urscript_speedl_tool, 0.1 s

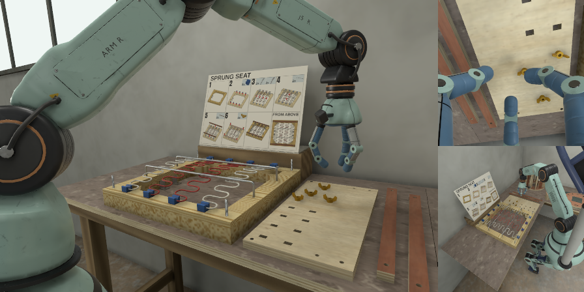R 270 166 622, -1 100 0, -25 0 97, 41, tips 0 -32 146, 23 13 145, -23 13 145. Base. Camera 283, -1 18 98, 100 4 0

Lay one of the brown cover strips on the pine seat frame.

speedl(in_tool([-0.103, -0.180, -0.002, -0.01, 0.02, -0.54]), a=5)
rq_move(176)
set_thumb([0.000, -0.031, 0.011])
set_index([0.054, 0.032, 0.016])
set_middle([-0.049, 0.031, 0.022])
set_base([0.000, 0.000, 0.00])
